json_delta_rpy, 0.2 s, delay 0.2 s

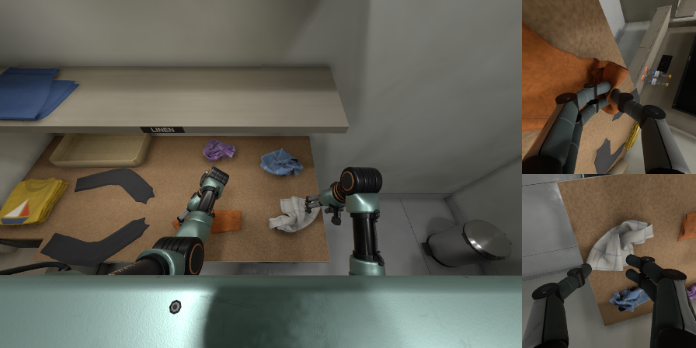R 381 -201 972, 9 17 -98, 9 98 18, 49, tips 0 -34 146, 12 32 146, -12 32 146. L 360 300 860, -54 59 -60, -41 44 80, 0, tips 0 10 146, 12 -6 146, -12 -5 147. Base. Head 0 58. Camera 122 0 1618, 53 0 -85, 0 -100 0

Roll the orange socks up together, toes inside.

{"left": {"position": {"x": 3.5, "y": -4.2, "z": -4.2}, "rotation": {"roll": 0.5, "pitch": 0.4, "yaw": -0.4}}}
